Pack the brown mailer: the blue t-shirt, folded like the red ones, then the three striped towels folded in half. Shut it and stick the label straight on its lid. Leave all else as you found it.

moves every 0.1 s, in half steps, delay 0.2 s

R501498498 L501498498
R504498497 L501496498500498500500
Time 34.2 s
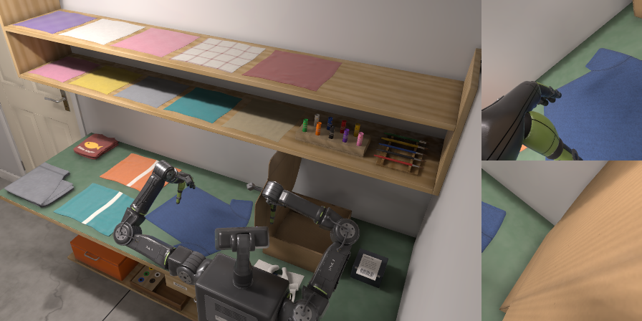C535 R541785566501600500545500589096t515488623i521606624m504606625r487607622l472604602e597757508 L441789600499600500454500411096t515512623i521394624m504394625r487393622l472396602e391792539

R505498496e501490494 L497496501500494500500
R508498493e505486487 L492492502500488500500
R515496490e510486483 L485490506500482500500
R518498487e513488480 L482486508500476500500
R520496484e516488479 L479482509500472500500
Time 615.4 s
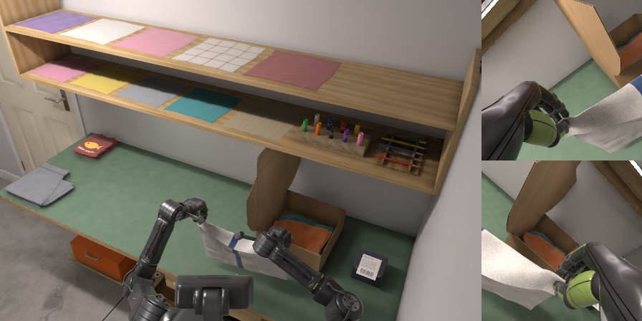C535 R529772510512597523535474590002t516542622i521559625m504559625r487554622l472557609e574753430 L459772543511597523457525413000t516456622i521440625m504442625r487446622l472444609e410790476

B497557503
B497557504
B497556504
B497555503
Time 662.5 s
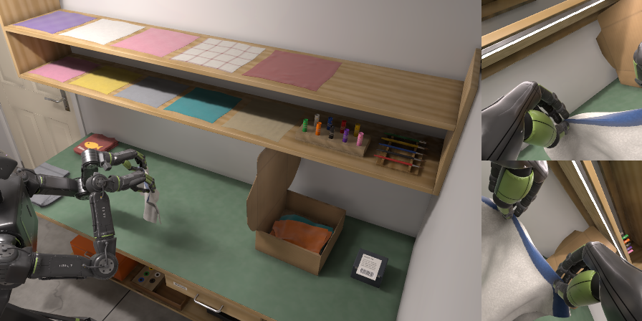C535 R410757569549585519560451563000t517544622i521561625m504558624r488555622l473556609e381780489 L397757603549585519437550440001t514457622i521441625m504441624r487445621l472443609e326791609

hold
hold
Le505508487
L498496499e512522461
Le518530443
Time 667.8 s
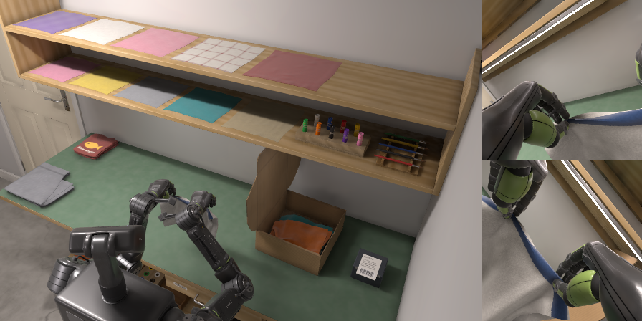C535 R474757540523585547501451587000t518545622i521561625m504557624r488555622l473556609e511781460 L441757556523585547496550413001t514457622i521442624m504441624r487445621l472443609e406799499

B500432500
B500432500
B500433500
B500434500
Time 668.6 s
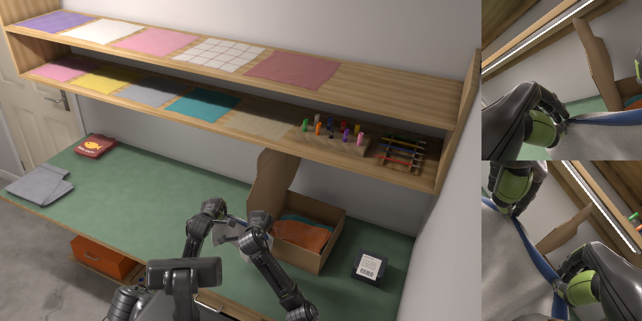C535 R526757513523585547502451587000t518545622i521561625m504557624r488555622l473556609e562780434 L493757530523585547495550413001t514457622i521442624m504441624r487445621l472443609e458799473

B500452500
B500457500
B500464500
B500470500
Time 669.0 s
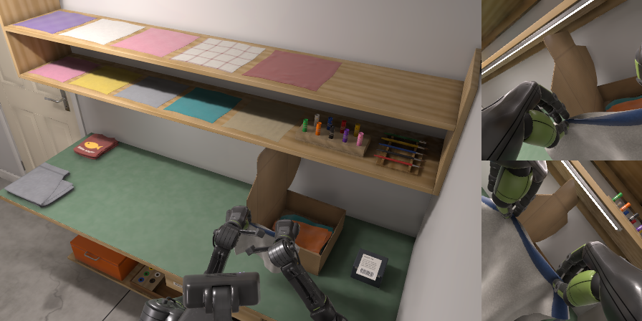C535 R546757503523585547502451587000t518545622i521561625m504557624r488555622l473556609e581780425 L514757519523585548495550413001t514457622i521442624m504441624r487445621l472443609e477799464

B500476500
B500483500
B500491500
hold
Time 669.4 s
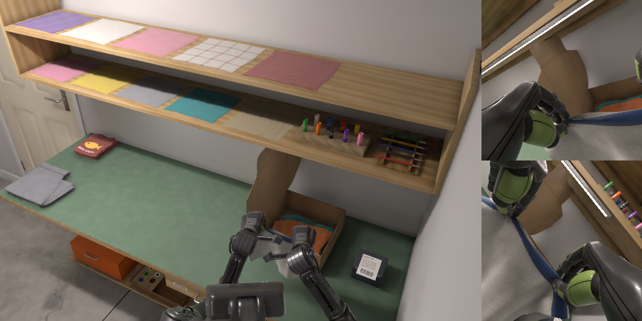C535 R557757498523585547502451587000t518545622i521561625m504557624r488555622l473556609e591780420 L525757514523585547495550413001t514457622i521442624m504441624r487445621l472443609e486799459

hold
hold
hold
hold
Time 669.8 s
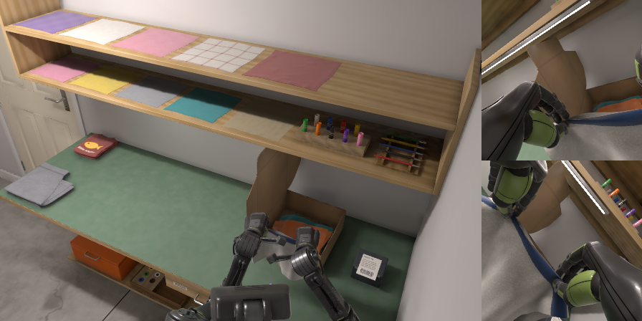C535 R558757497523585547501451587000t518545622i521561625m504557624r488555622l473556609e592780419 L525757513523585547495550413001t514457622i521442624m504441624r487445621l472443609e487799458

hold
hold
hold
hold
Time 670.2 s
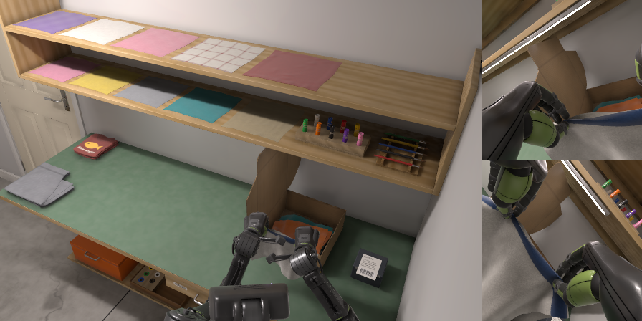C535 R558757497523585547502451587000t518545622i521561625m504557624r488555622l473556609e592780419 L526757513523585547495550413001t514457622i521442624m504441624r487445621l472443609e487799458

R499498497 L499498497
hold
hold
hold
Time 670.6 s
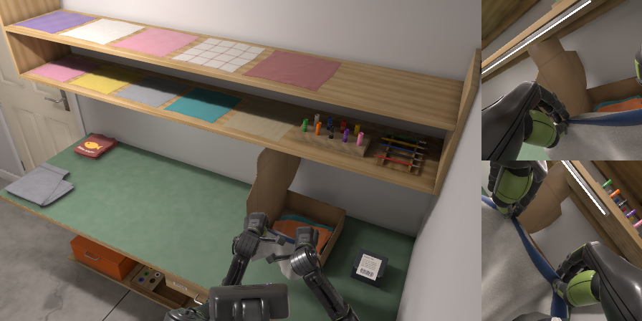C535 R558757497523585547502451587000t518545622i521561625m504557624r488555622l473556609e591780420 L526757513523585547495550413001t514457622i521442624m504441624r487445621l472443609e487799458

hold
hold
hold
hold
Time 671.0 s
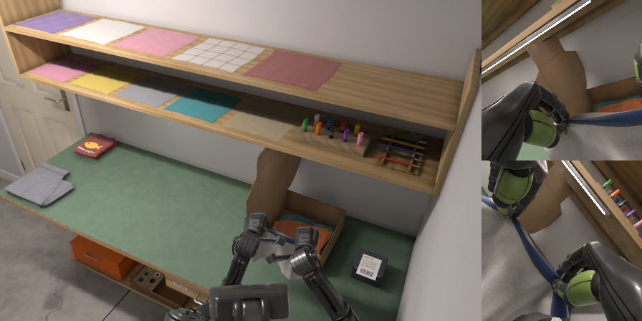C535 R558757497523585547502451587000t518545622i521561625m504557624r488555622l473556609e591780420 L526757513523585547495550413001t514457622i521442624m504441624r487445621l472443609e487799458

hold
hold
hold
hold
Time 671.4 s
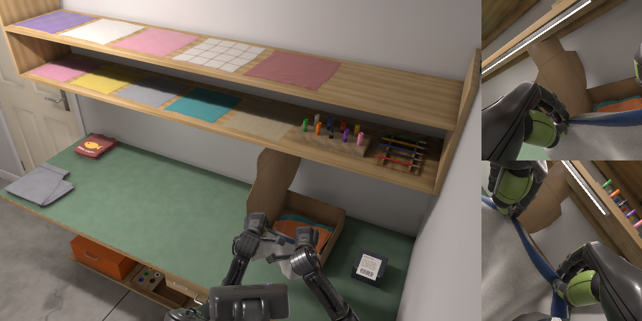C535 R558757497523585547502451587000t518545622i521561625m504557624r488555622l473556609e591780420 L526757513523585547495550413001t514457622i521442624m504441624r487445621l472443609e487799458

hold
hold
hold
hold
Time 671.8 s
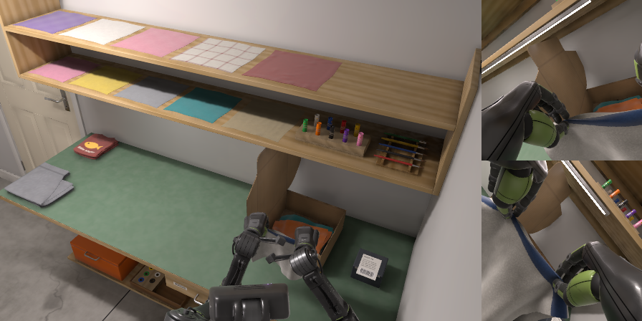C535 R558757497523585547502451587000t518545622i521561625m504557624r488555622l473556609e591780420 L526757513523585547495550413001t514457622i521442624m504441624r487445621l472443609e487799458

hold
B501500500
B507500499
B517501498
B527502496
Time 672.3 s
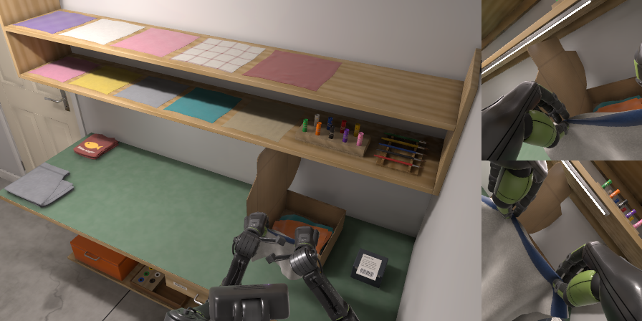C535 R558757497524585548502451587000t518545622i521561625m504557624r488555622l473556609e592780420 L526757514524585548495550413001t514457622i521442624m504441624r487445621l472443609e488799459

B535502495
B542502494
B548503494
B551503493
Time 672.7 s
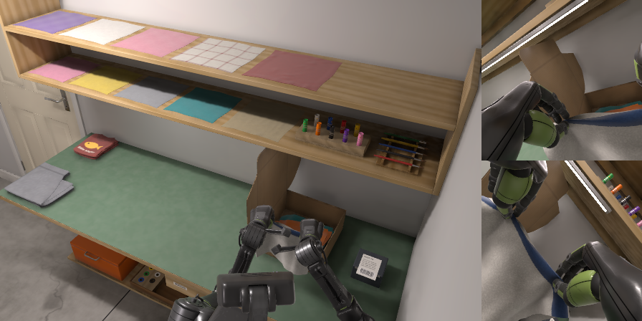C535 R566757511524585547503451587000t518545622i521561625m504557624r488555622l473556609e598780432 L534757527524585547494550413001t514457622i521442624m504441624r487445621l472443609e495799473

B553503493
B553503493
B552503493
B547503494
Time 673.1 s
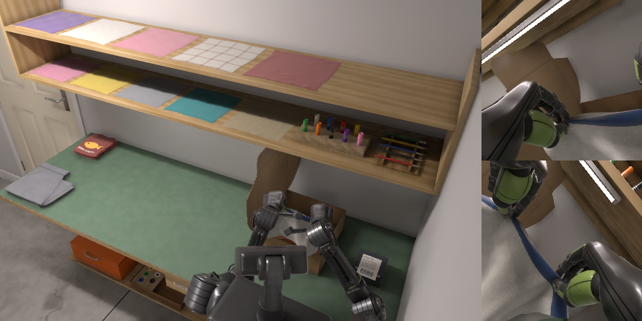C535 R578757530525585546505451587000t518545622i521561625m504557624r488555622l473556609e609780451 L546757548525585547492550414001t514457622i521442624m504441624r487445621l472443609e506799494

B541503495
B534502495
B526501496
B516501498
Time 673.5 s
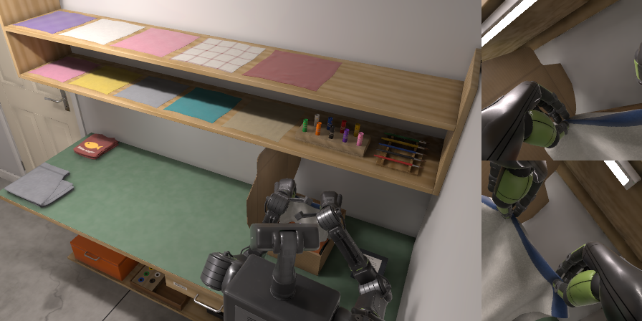C535 R588757546526585546506451587000t518545622i521561625m504557624r488555622l473556609e617780466 L557757564526585546491550414001t514457622i521442624m504441624r487445621l472443609e515799511

hold
hold
hold
hold
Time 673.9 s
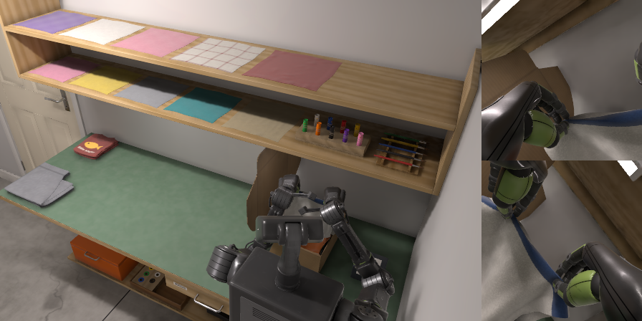C535 R590757549526585546506451587000t518545622i521561625m504557624r488555622l473556609e619780470 L559757567526585546490550414001t514457622i521442624m504441624r487445621l472443609e517799515

hold
hold
hold
hold
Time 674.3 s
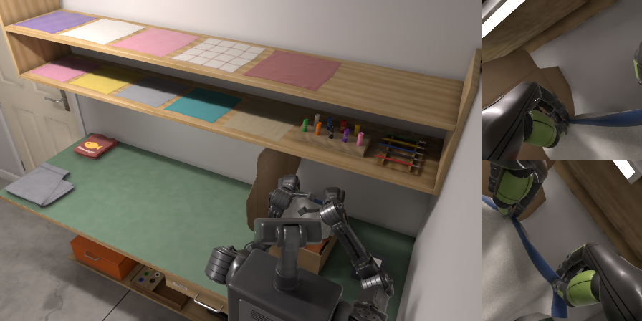C535 R590757549526585546506451587000t518545622i521561625m504557624r488555622l473556609e619780470 L559757567526585546490550414001t514457622i521442624m504441624r487445621l472443609e517799514

hold
hold
R499498502 L499498502e493498505
R498498508e508488502 L498498508e484496512
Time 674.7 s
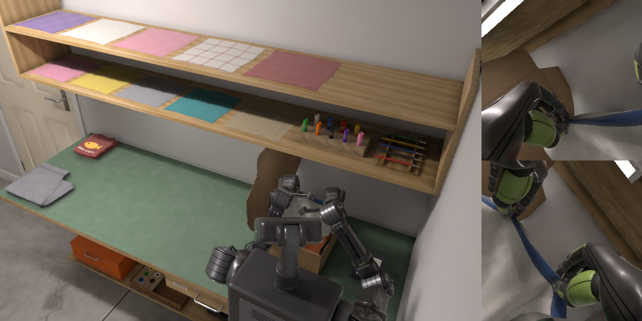C535 R590757549526585546506451587000t518545622i521561625m504557624r488555622l473556609e619780470 L559757567526585546490550414001t514457622i521442624m504441624r487445621l472443609e517799514

R494498515e511480504 L494498515e478494515
R494498519e506482506 L491498520502498501500e474494518
R491500525e495488509 L490498526e468490521
R492500530502498501500e490490510 L491500529501498503500e464488524
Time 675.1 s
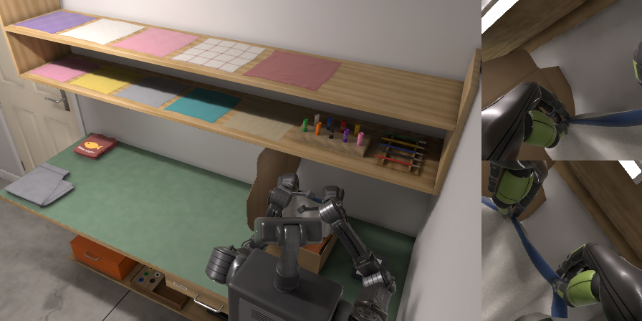C535 R589757553526585546506451587000t518545622i521561625m504557624r488555622l473556609e620777471 L558757571525585547491550414001t514457622i521442624m504441624r487445621l472443609e513798517

R493500533 L491500532e471490518
R494500531 L492500530502496501500
R495500529e497482510 L495500529
R497500530502500501500e508474507 L497500530502498501500
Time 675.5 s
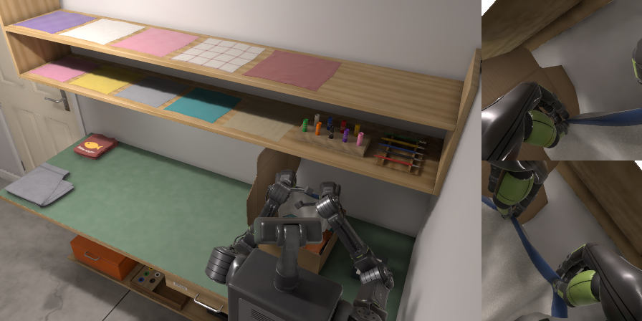C535 R587758560525585546506451587000t518545622i521561625m504557624r488555622l473556609e618775473 L556758578523585547492550414001t514457622i521442624m504441624r487445621l472443609e507796521

R500502530e503480506 L500502530502498501500
R502502529e497488505 L501502528502496501500
R503502527502498501500e502484505 L502502529
R506500526e507478504 L505502528503498502500
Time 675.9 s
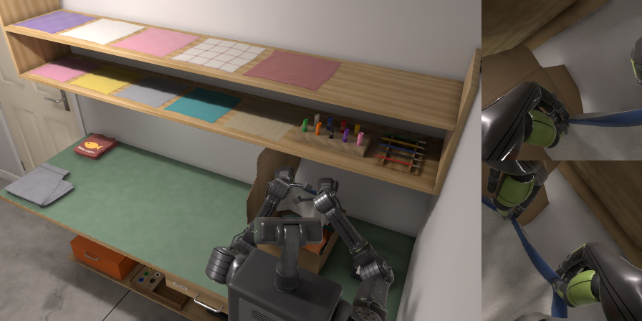C535 R587759567525585546506451587000t518545622i521561625m504557624r488555622l473556609e618771475 L555759585522585548493551414001t514457622i521442624m504441624r487445621l472443609e506795522

R509502525e504480505 L507502524
R510502526e500484504 L510502524501498503500
R512504527e499482506 L510502526501500503500
R512504527e505476503 L512504527
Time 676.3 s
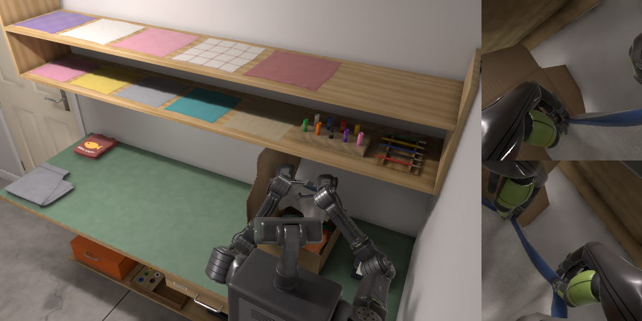C535 R588760574525585547506450587000t518545622i521561625m504557624r488555622l473556609e619767476 L556760591520585549493551414001t514457622i521442624m504441624r487445621l472443609e507793523

R512504527e502476505 L514506528503500502500
R515504527e499478506 L515504527
R515506527e500478504 L515504527501500503500
R514506528e500472504 L515506527501500503500
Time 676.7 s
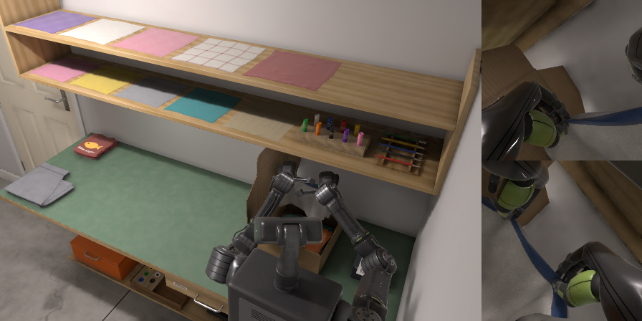C535 R591761580525585547506450587000t518545622i521561625m504557624r488555622l473556609e619762477 L559761598519584550492552415001t514457622i521442624m504441624r487445621l472443609e507792524

R513508526e499470506 L513508526503500502500
R513508526e497472505 L513508526503500502500
R512510523e495476504 L512508523
R513510521e492478507 L512510520
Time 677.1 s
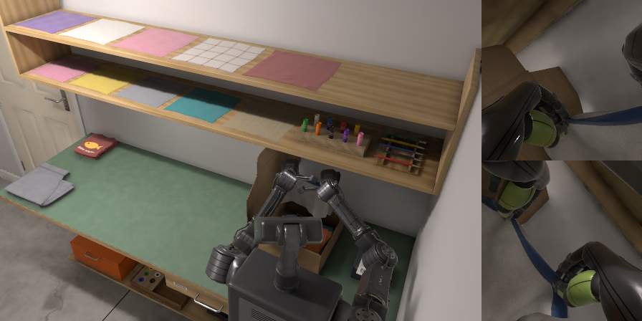C535 R593764587525585547506450586000t518545622i521561625m504557624r488555622l473556609e619755478 L562764605517584551491553415001t514457622i521442624m504441624r487445621l472443609e509790525

R513512521e490480506 L513514521502500501500
R513518521e488484505 L513518521
R512520520e484486507 L512520520
R511524517e483486509 L511522517
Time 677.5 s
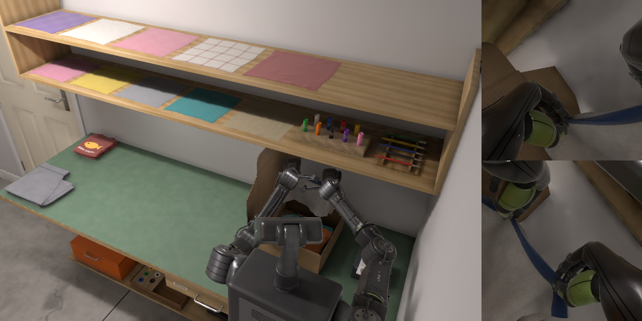C535 R596767593525585547506450586000t518545622i521561625m504557624r488555622l473556609e617751479 L565767610516584551491553416001t514457622i521442624m504441624r487445621l472443609e510789525

R507524513e484490507 L508524514
R505526507e488494505 L505526507
R503524502e492500502 L503524502
R503522499e493504501 L503524499
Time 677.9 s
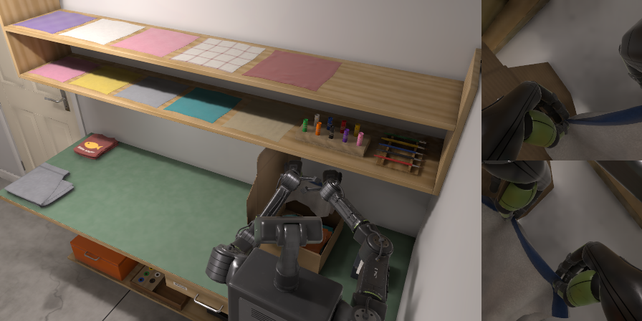C535 R598773597525585547506450586000t518545622i521561625m504557624r488555622l473556609e615749481 L566773614517584551491553416001t514457622i521442624m504441624r487445621l472443609e510789525

R504514497e495504502 L501512498
R502512497499500502500e495506502 L501510498
hold
hold
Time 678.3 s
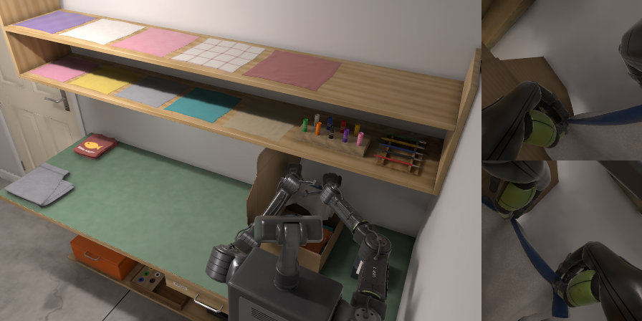C535 R598778597524585547506450587000t518545622i521561625m504557624r488555622l473556609e614749481 L567778615516584551491553416001t514457622i521442624m504441624r487445621l472443609e510791524

L500496496
hold
hold
hold
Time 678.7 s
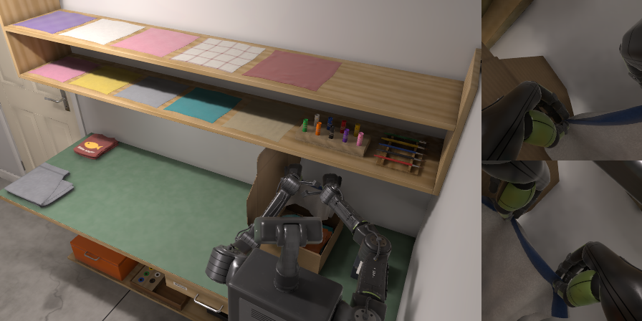C535 R598777597524585547506450587000t518545622i521561625m504557624r488555622l473556609e614749481 L567777615516584551491553416001t514457622i521442624m504441624r487445621l472443609e510791524

hold
R499498493
hold
hold
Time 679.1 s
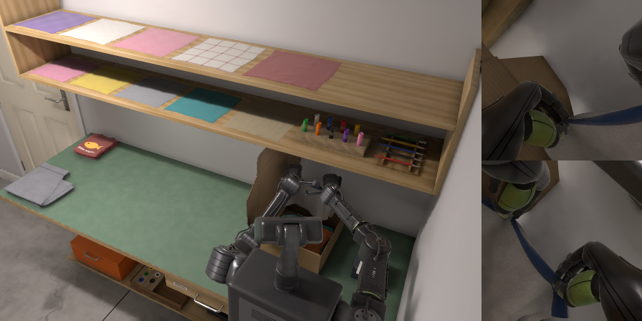C535 R598777597524585547506450587000t518545622i521561625m504557624r488555622l473556609e614749481 L567777615516584551491553416001t514457622i521442624m504441624r487445621l472443609e510791524

hold
hold
hold
hold
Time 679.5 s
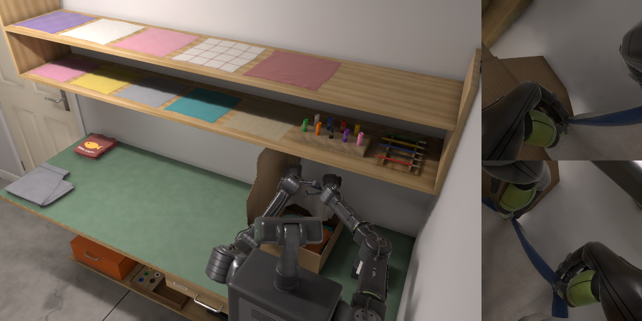C535 R598777597524585547506450587000t518545622i521561625m504557624r488555622l473556609e615749481 L567777615516584551491553416001t514457622i521442624m504441624r487445621l472443609e510791524

hold
hold
hold
hold
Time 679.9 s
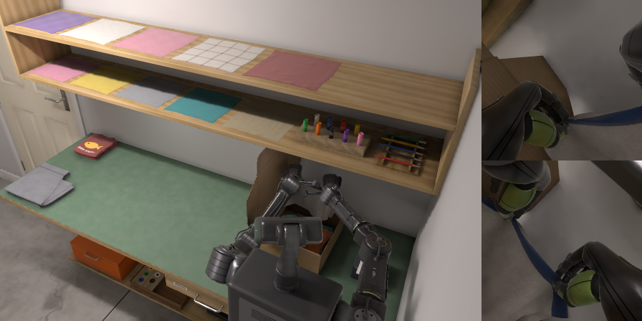C535 R598777597524585547506450587000t518545622i521561625m504557624r488555622l473556609e615749481 L567777615516584551491553416001t514457622i521442624m504441624r487445621l472443609e510791524

hold
R500500496 L500500496
R499504493 L498504495
R498510492 L497510494
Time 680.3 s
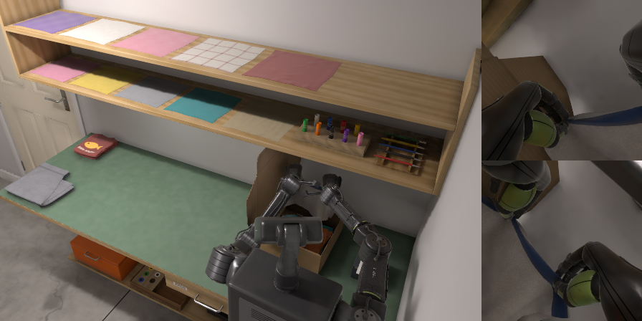C535 R598777597524585547506450587000t518545622i521561625m504557624r488555622l473556609e615750481 L567777615516584551491553416001t514457622i521442624m504441624r487445621l472443609e510791524

R497516489 L494514490
R496520486 L493518487
R495522484 L493522487
R494522483 L493522484
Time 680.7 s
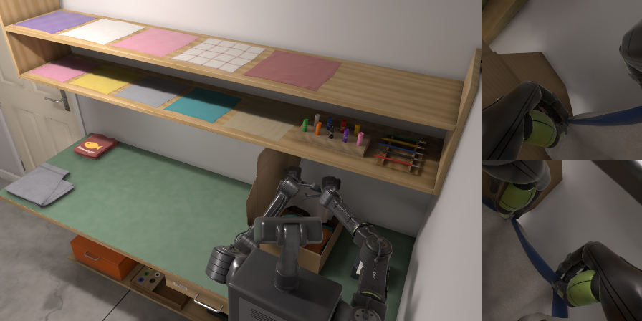C535 R597781595524585547506450587000t518545622i521561625m504557624r488555622l473556609e616752480 L566781613516584551491553416001t514457622i521442624m504441624r487445621l472443609e508794522

R494522483 L493522484500498500500
R494522483 L491520483
R495520481 L492520482
R493520480 L492520482
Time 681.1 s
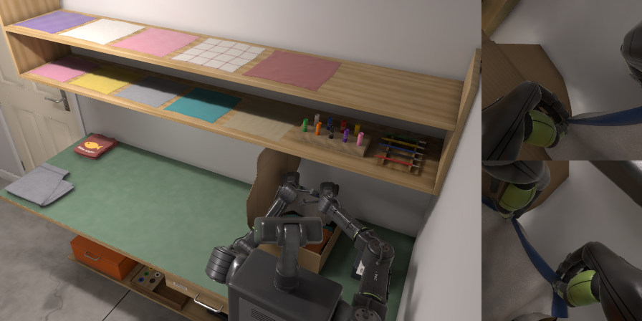C535 R595787593524585547506450587000t518545622i521561625m504557624r488555622l473556609e618755479 L564787610516584552491553416001t514457622i521442624m504441624r487445621l472443609e506799519

R491520479 L490520481
R491518479501500498500 L490518481
R491518479e508506493 L490516481
R491518479 L489518478
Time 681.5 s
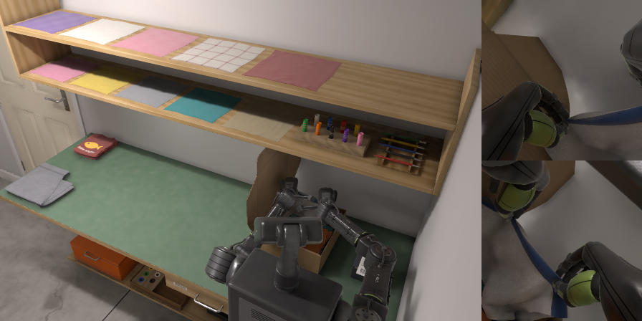C535 R593791589524585547506450586000t518545622i521561625m504557624r488555622l473556609e620759477 L562791607516584552491553416001t514457622i521442624m504441624r487445621l472443609e503803516

R492516477 L489518478
R492518477499500502500 L488516480
R491518479 L488516480497500501500
R491516479497500501500 L488516480496500503500
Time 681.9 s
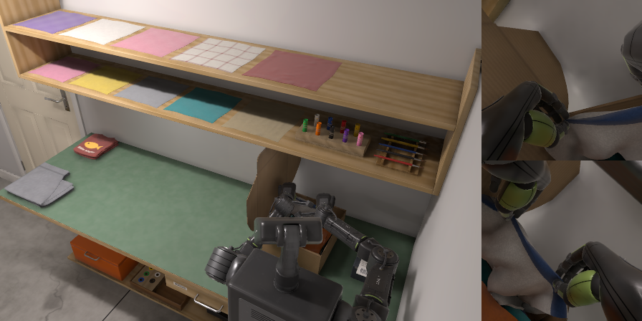C535 R591796585524585547506450587000t518545622i521561625m504557624r488555622l473556609e622761476 L560796603516584551491553416001t514457622i521442624m504441624r487445621l472443609e500807512

R490516476495500502500 L489516478496498503500
R490516476 L491514479496498503500
R492516477496500503500 L491516479496500503500e486506492
R492516477496500503500 L489514478496500503500
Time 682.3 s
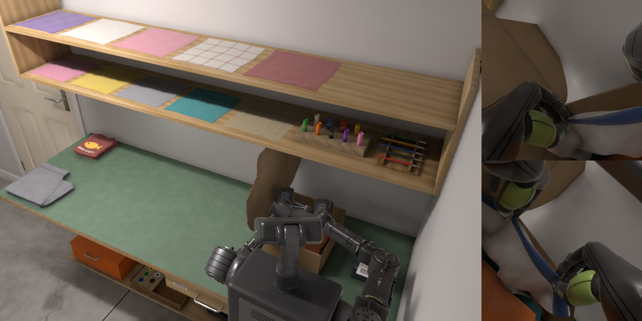C535 R589800581523586545506452588000t518545622i521561625m504557624r488555622l473556609e623763475 L558800598515586549491551414001t514457622i521442624m504441624r487445621l472443609e498809509

R490514476496500503500 L488514477496500503500
R490514476496500503500 L489514478496500503500
R490514476496500503500 L489514478496498503500
R490514476495500502500 L488514477495498502500
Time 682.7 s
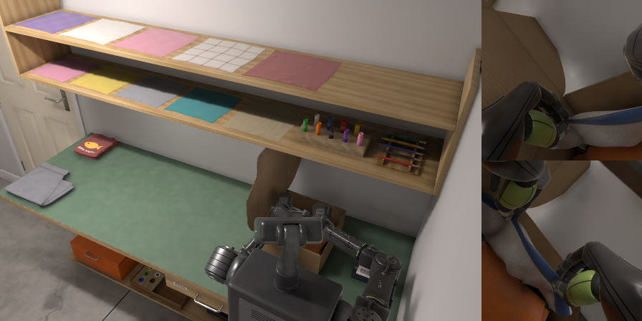C535 R587804576521588543507455589000t518545622i521561625m504557624r488555622l473556609e624765473 L555804594514587547490548413001t514457622i521442624m504441624r487445621l472443609e494811507

R490512476495500502500 L488512477495500502500
R490512476494500503500 L488512477494500503500
R490512476493500505500e503500499 L489512478493498505500
R495506484 L494506485
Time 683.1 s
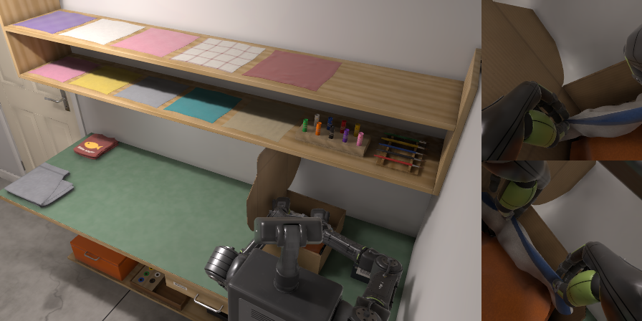C535 R584807572520590539508459591000t518545622i521561625m504557624r488555622l473556609e625767472 L553807589512589543490544411001t514457622i521442624m504441624r487445621l472443609e492813504

L498500495
hold
hold
hold
R495502488497500501500 L493502487496500503500
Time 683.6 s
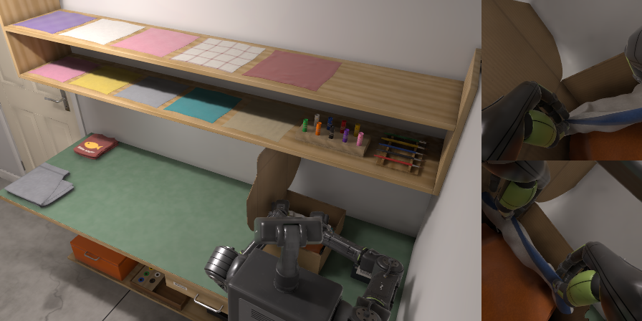C535 R583809570519591537508461592000t518545622i521561625m504557624r488555622l473556609e626767472 L552808588510590541490542410001t514458622i521442624m504441624r487445621l472443609e492813503

R489508478494500503500 L489508478494500503500
R490512474491500504500 L488512477494500503500
R490512474491500504500 L488512477493498505500
R490510476491500504500 L488510477491498504500
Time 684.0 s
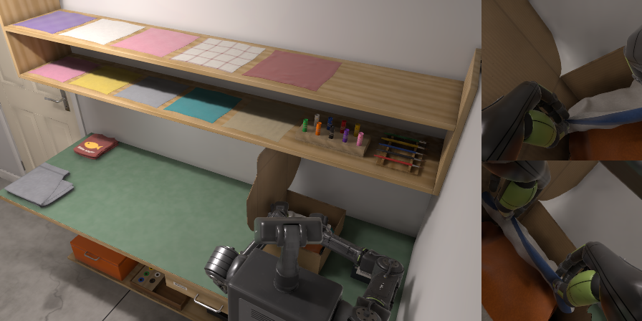C535 R581810566517593533509465593000t518544622i521561625m504557624r488555622l473556609e626767472 L550810584509592538489539409001t514458622i521442624m504441624r487445621l472443609e491814502

R490510476491500504500 L489508478491498504500
R491510479491500504500 L490508481490500506500
R493508480490500506500 L493508480489500508500
R492506482487500507500 L492508482489498508500
